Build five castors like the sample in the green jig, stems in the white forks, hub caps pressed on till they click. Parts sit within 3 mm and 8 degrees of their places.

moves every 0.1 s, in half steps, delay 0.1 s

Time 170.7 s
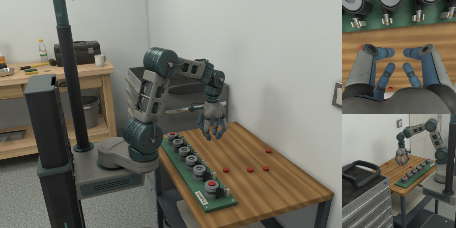C523 R542651545499600500552500585035t500473657i527500657m500527657r473500657e489559504

R598508443500500498500
R598508443
R598508443
R598510445
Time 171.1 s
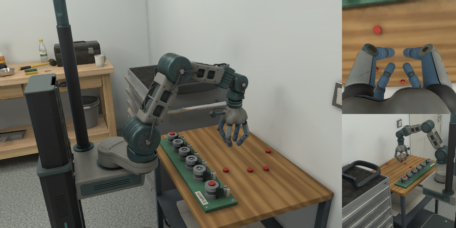C523 R563653532499600500552500585035t500473657i527500657m500527657r473500657e501564503

R598514445
R594524446
R585536451
R567542464
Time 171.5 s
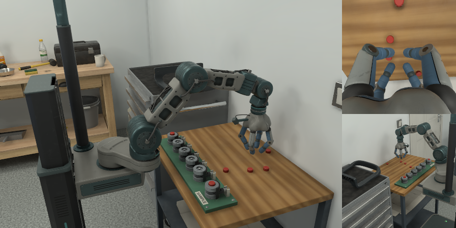C523 R583656520499600500552500585035t500473657i527500657m500527657r473500657e516573503

R538542480
R517530495
R506514503
hold
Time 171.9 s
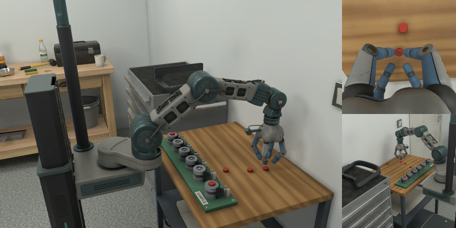C523 R593664514499600500552500585035t500473657i527500657m500527657r473500657e524580502

hold
hold
hold
R500512500
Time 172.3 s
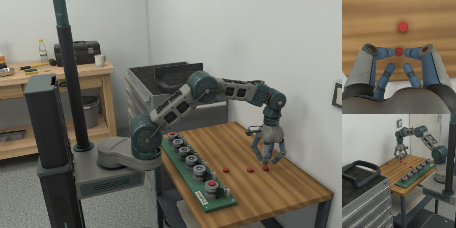C523 R593664515500600500552500585035t500473657i527500657m500527657r473500657e524580502

R500524500e503514496
R500534500
R500534500
R498532502
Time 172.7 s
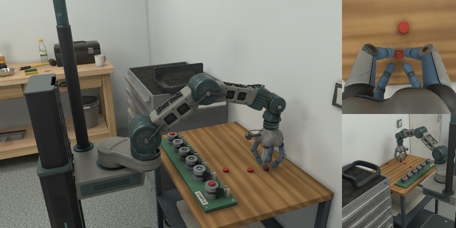C523 R593670514500600500552500585035t500473657i527500657m500527657r473500657e525583502

R500526502
R500514500
hold
R500502500i501500500
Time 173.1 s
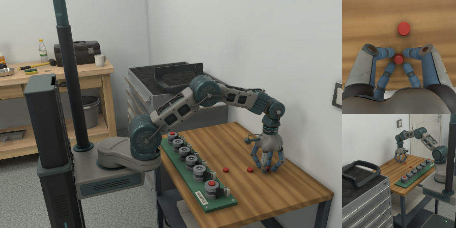C523 R593674515500600500552500585035t500473657i527500657m500527657r473500657e526584502

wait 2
Rt500504500i496500500m500496500r504500500
hold
Rt500504500r504500500
Rt500504500i496500500m500496500r504500500
Rt500504500i496500500m500496500r504500500
Rt500504500i496500500m500496500r504500500
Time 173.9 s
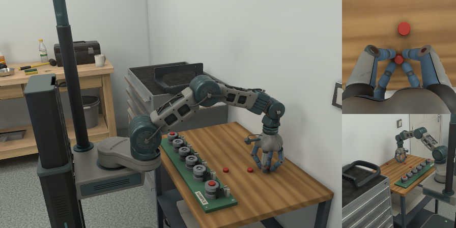C523 R593674515500600500552500585028t500477657i524500657m500524657r476500657e526584502

Rt500505498i492500497m500493497r508500497
Rt500512494i482500491m500481491r519500491
R498492500t500517491i475500485m500474485r525500485
R498470502t500514492i478500487m500477487r522500487
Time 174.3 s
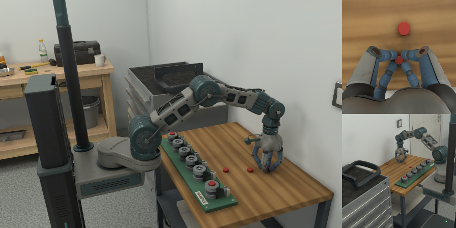C523 R593674515500600500552500585019t500481657i519500657m500519657r481500657e526584502

R487446506t500513493i479500488m500479488r521500488
R465428515
R441428525
R420440533m500478487r521500488
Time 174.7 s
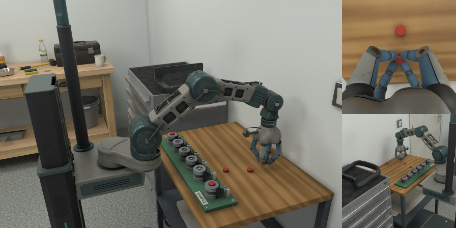C523 R590664516501600500552500585018t500482656i519500656m500519656r482500656e521578502

R404460541
R396474544
R393484545
R393488545
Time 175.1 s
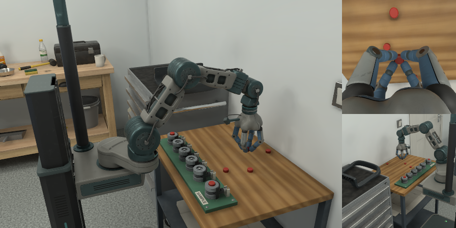C523 R571655524501600500552500585017t500482656i519500656m500519656r482500656e505566502

R393490545e431474491
R393492545
R393492545
R393490547
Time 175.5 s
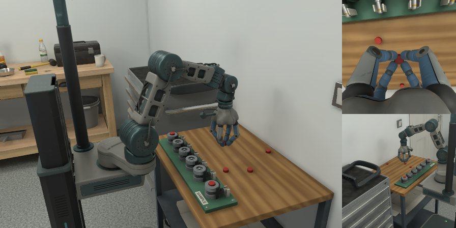C523 R548652534501600500553500585017t500482656i519500656m500519656r482500656e490560500

R393490547
R393492545
R393494545
R393496545
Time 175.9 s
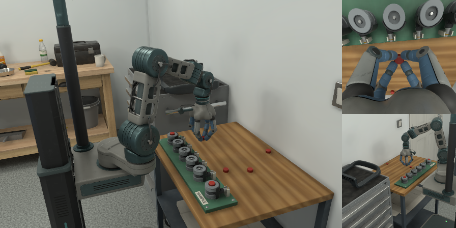C523 R526650544501600500552499585017t500482656i518500656m500519656r482500656e478555498

R402502543
R417510537
R441520527
R469530513
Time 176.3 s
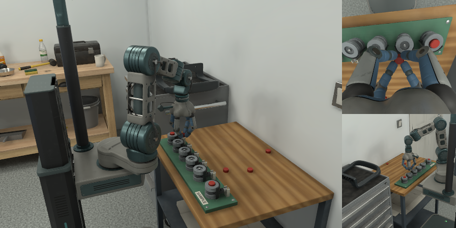C523 R506651552501600500553499585017t500482656i518500656m500519656r482500656e473554496

R491534505
R498530502
R500518500
hold
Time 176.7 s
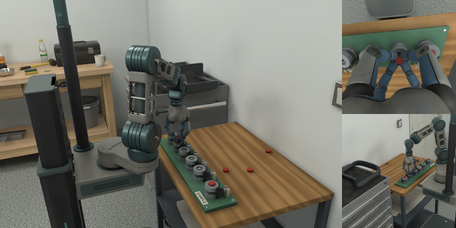C523 R502657554500600500552500585017t500482656i518500656m500519656r482500656e474554499

R500502500
hold
R500502500
Rt500510495i483500491m500483491r517500491
Rt500503498i494500497m500494497r506500497
Rt500499500i501500500m500501500r499500500
Rt500497500i503500500m500503500r497500500
Rt500495500i505500500m500505500r495500500
Rt500493500i507500500m500507500r493500500
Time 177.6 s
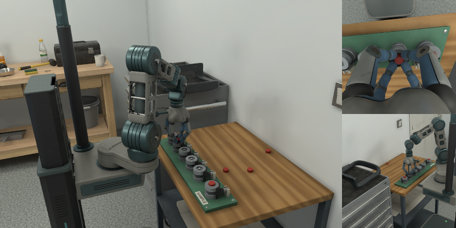C523 R502658554500600500552500585021t500480656i520500656m500520656r480500656e474554499

Rt500494501i508500501m500508501r492500501
Rt500495502i508500502m500508502r492500502
R500498500t500498501i503500501m500503501r496500501
R500482500i500500501
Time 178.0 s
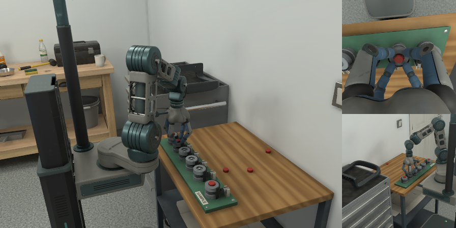C523 R502658554500600500552500585034t500473657i528500657m500526656r474500656e474555500

R504468499r498500501
R518462491m500499500r501500500
R535466481i499500500
R560478467
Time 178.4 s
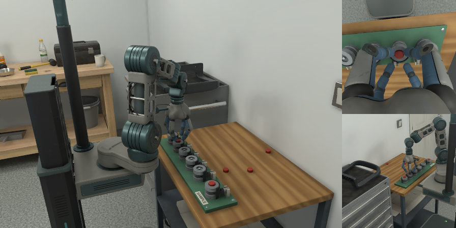C523 R503653553500600500552500585037t500472657i528500658m500528657r471500658e473554497

R582488457
R594498448
R596504447
R596508447
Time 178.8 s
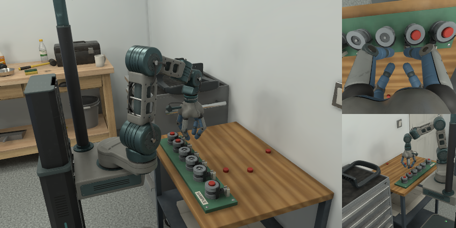C523 R519649545500600500552500585036t500472657i528500658m500527657r472500657e475554496

R598510447
R598510447
R596510447e552524502
R595510449
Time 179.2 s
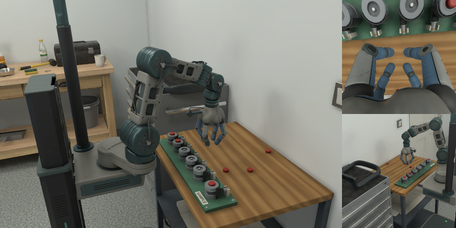C523 R539651533499600500552500585036t500472657i528500658m500527657r472500657e484557498

R596512447
R597516449
R595522451
R586532455
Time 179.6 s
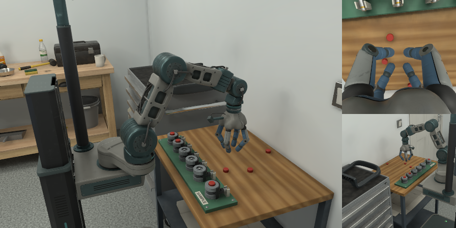C523 R557653523499600500552500585036t500472657i528500658m500527657r472500657e497563498

R573542461
R549544475
R524538490
R509522497
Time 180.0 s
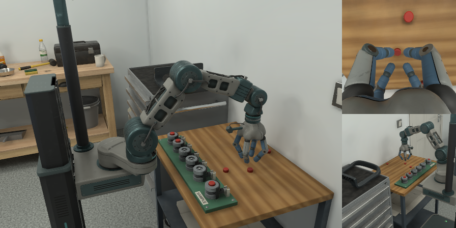C523 R574660514499600500552500585036t500472657i528500658m500527657r472500657e510570497

R502508500
hold
hold
hold
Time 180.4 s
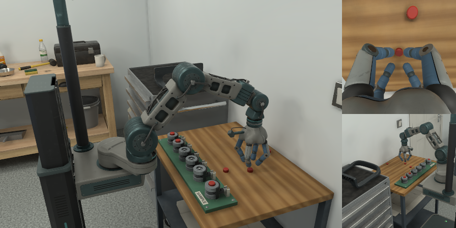C523 R576664513500600500552500585036t500472657i528500658m500527657r472500657e511571498

R500512500
R500524500
R500534500
R500534500
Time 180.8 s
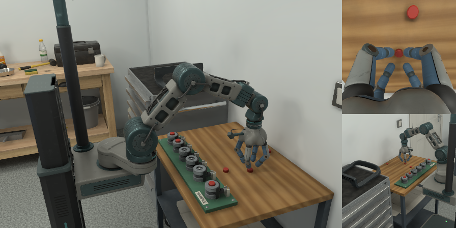C523 R576667513500600500552500585036t500472657i528500658m500527657r472500657e512572498

R500532500
R500526502
hold
R500504500
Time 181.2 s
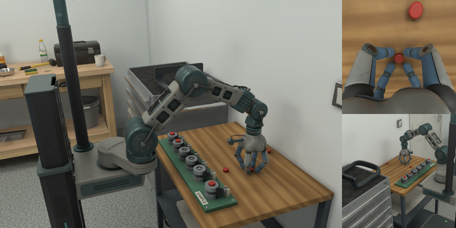C523 R576674513500600500552500585036t500472657i528500658m500527657r472500657e514574498

hold
hold
Rt500505500i495500500m500496500r504500500
R500502500
Rm500495500r504500500
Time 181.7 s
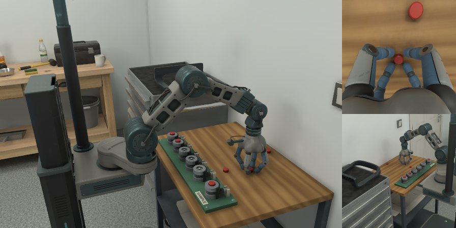C523 R576674513500600500552500585032t500474657i526500658m500526657r474500657e514574498

Rt500505500i495500500m500495500r504500500
Rt500505500i495500500m500495500r504500500
Rr504500500
Rt500507497i488500495m500488495r512500495
